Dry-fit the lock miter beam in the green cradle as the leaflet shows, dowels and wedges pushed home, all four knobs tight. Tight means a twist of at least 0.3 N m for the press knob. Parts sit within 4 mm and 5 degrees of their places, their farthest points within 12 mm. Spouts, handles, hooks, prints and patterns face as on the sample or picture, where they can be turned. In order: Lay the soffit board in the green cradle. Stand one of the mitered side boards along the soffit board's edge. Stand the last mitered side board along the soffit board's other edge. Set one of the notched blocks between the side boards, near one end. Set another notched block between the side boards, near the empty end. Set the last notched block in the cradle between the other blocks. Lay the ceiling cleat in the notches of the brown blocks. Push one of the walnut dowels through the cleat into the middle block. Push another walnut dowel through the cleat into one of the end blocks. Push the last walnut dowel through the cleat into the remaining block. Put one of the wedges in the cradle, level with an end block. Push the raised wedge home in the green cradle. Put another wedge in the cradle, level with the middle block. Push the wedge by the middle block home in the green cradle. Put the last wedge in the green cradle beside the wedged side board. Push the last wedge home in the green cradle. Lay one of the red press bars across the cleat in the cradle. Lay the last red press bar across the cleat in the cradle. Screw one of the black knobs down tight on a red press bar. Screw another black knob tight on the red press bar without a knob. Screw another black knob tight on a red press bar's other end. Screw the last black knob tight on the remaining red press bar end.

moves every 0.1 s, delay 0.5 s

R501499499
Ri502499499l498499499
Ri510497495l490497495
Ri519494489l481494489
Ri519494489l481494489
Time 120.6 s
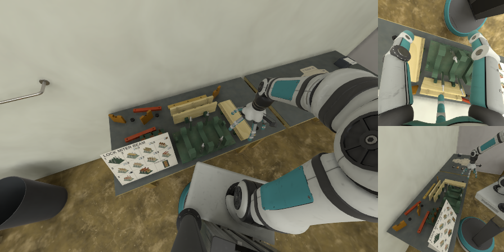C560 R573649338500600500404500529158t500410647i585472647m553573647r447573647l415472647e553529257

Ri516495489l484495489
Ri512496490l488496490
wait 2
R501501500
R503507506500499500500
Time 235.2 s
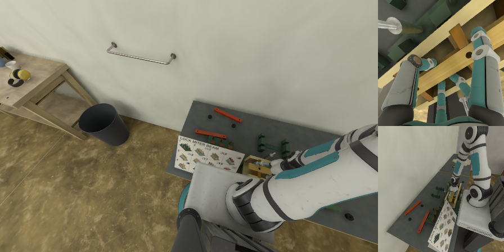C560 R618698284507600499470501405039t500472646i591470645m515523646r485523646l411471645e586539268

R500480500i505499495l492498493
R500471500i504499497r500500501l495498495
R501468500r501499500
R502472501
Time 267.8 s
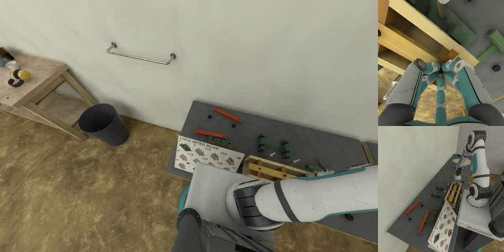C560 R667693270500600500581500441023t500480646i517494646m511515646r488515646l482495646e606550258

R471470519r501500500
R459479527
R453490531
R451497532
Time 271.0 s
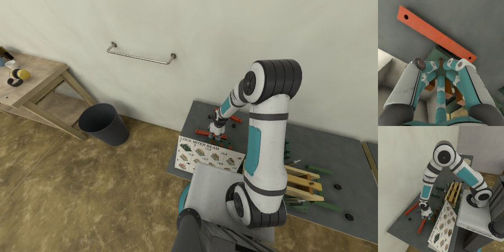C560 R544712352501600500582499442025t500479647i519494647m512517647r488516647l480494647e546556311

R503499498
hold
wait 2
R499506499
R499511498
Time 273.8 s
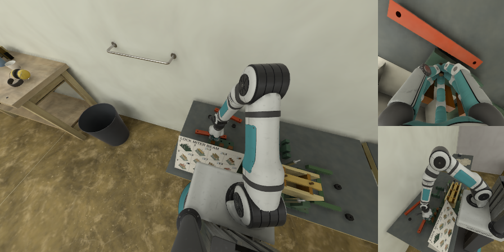C560 R544719352500600500582500442009t500489648i512497648m508510648r492510648l488497648e546561315

R501479499
R501474498
R501466499
R500456499
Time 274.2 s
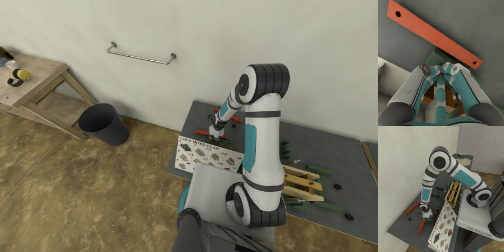C560 R544719352500600500582500442005t500491646i510497646m506509647r494509646l490498646e546561315

R500448499
R501445498
R501447499
R501452499
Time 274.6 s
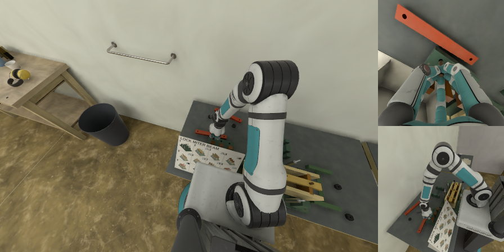C560 R544710352500600500582500442005t500491646i509497646m506509647r494509646l490498646e546553308

R500461499
R501472499
R501483499
hold
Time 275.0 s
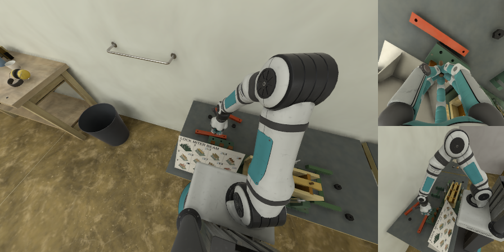C560 R544688352500600501582500442005t500491646i510497646m507509647r494509646l490498646e547540292

hold
hold
Ri464513465m476467462l538510464
hold
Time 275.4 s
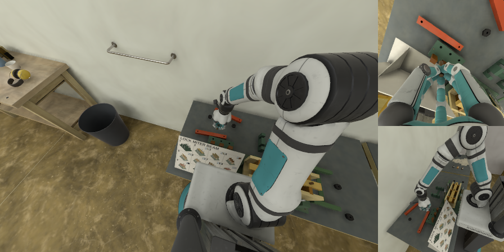C560 R544674352500600500582500442005t500491646i510497646m507509647r494509646l490498646e548536282

B498496500
B495490500
B492482500
R502498498 B489475500
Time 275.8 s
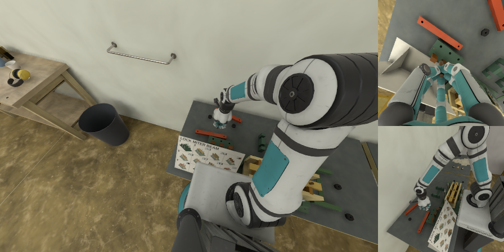C560 R544673352500600500582500442005t500491646i509497646m506509647r494509646l490498646e548536282

B486467500
B483461500
R501499498 B481456500
B479452500
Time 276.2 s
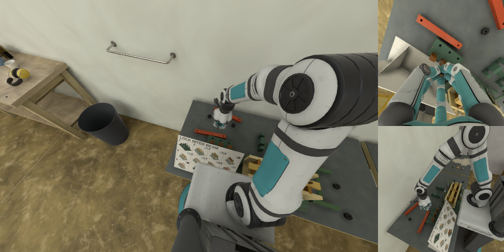C560 R545673351500600500582500442005t500491646i510497646m506509647r494509646l490498646e548535282

B477448499
B475445499
B474442500
B474440500
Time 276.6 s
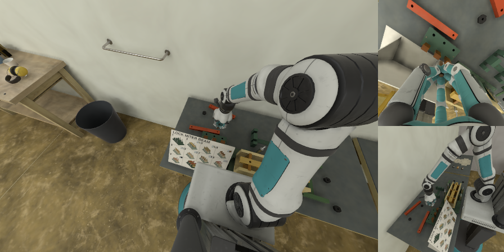C560 R544673352500600500582500442005t500491646i510497646m506509647r494509646l490498646e548535282

B474440500
B474441500
B474443500
B475445499
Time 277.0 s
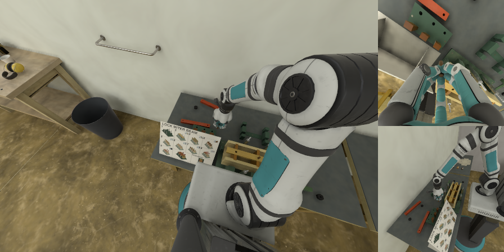C560 R544673352500600500582500442005t500491646i510497646m506509647r494509646l490498646e548536282

B477449499
Rt500528477i465514465m477466461r523467463l539509463 B479453500
B482458500
B484464500
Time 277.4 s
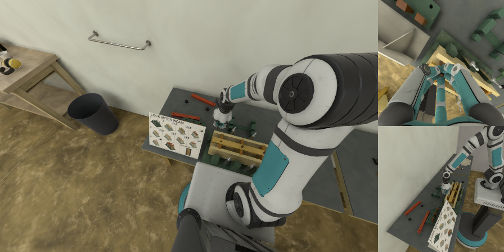C560 R544673352500600500582500442005t500491646i510497646m506509647r494509646l490498646e545536285

B487470500
B490477500
B493484500
B496491500
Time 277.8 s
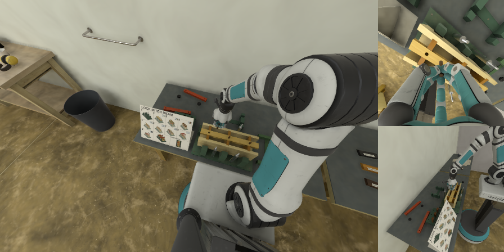C560 R543673352500600500582500442005t500491646i510497646m507509647r493509646l491497646e546536284

hold
hold
hold
hold
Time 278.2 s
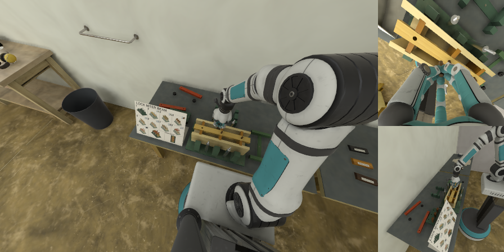C560 R543673352500600500582500442005t500491646i510497646m507509647r493508646l491497646e547536283

hold
R494498501t499528478i465514466r524469463
R484498504
R474498507
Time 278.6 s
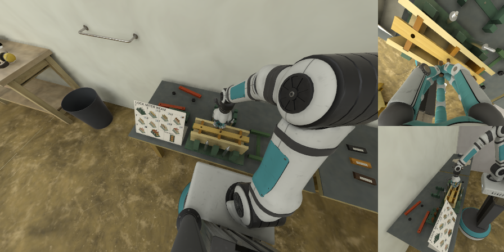C560 R544673352500600500582500442005t500491646i510497646m507509647r493508646l491497646e548536282

R467499510500500499500
R463502512
R462507512
R469514509500500500500
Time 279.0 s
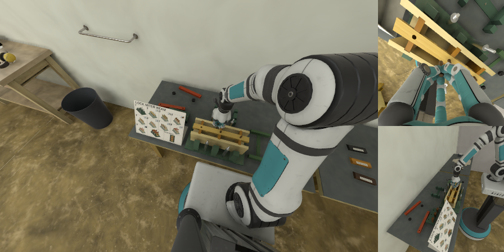C560 R539673353500600500582500442005t500491646i510497646m507509647r494509646l491497646e547536283

R478519506
R489518502500500500500
R497513500
R501507499
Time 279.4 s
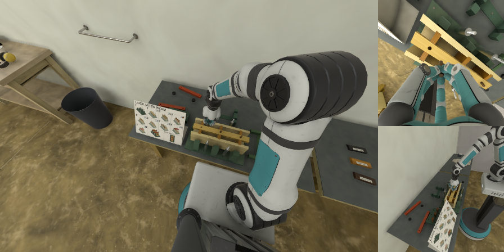C560 R523675359502600500582498442005t500491646i510497646m507509647r494509646l491497646e541539288

hold
hold
hold
R500499499
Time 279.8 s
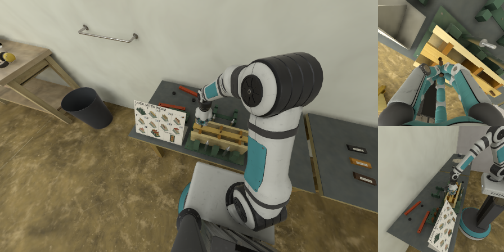C560 R519682360502600499582498442005t500491646i510497646m507509647r494509646l491497646e537543294

R499501499
R499503499
R500504499
R501503499
R500503499
R500504499
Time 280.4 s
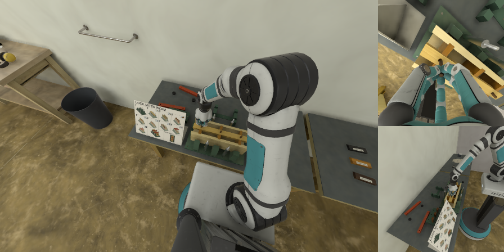C560 R519682360502600500582498442005t500491646i510497646m507509647r494509646l491497646e536544295

R501506498
R501507498
R501508498
R501509499
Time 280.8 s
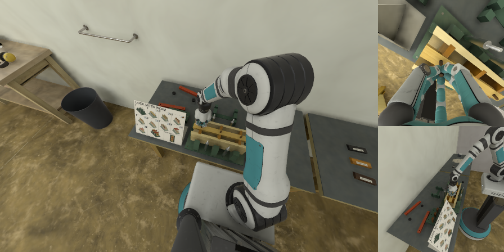C560 R519684360502600500582498442005t500491646i510497646m507509647r494509646l491497646e536545296

R501510498
R501511498
R501511498
R501511498
